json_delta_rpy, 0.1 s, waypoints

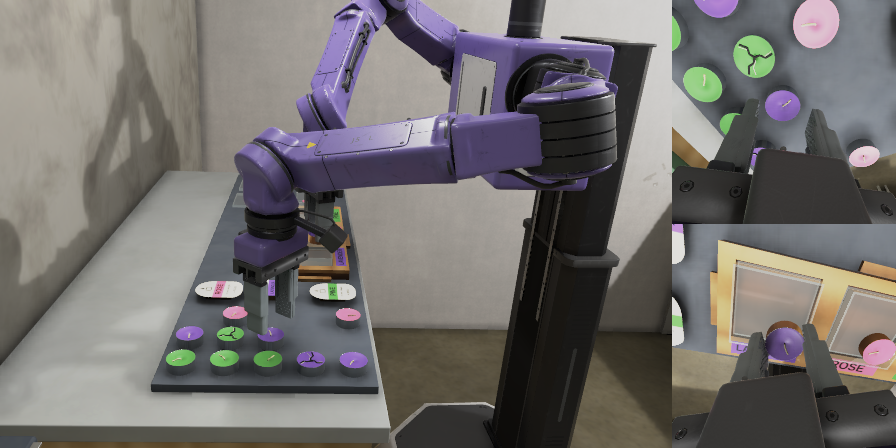R 425 121 74, 0 0 -100, 35 -94 0, 35. L 503 391 57, 0 0 -100, -64 -76 0, 46. Base. Camera 494 1081 454, -10 -93 -36, -100 9 4

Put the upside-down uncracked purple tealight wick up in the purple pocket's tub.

{"right": {"position": {"x": -1.9, "y": -0.7, "z": -7.2}, "grip": 0.34}, "left": {"position": {"x": 1.1, "y": 0.0, "z": -16.2}, "rotation": {"roll": -0.1, "pitch": 0.0, "yaw": 0.0}}}
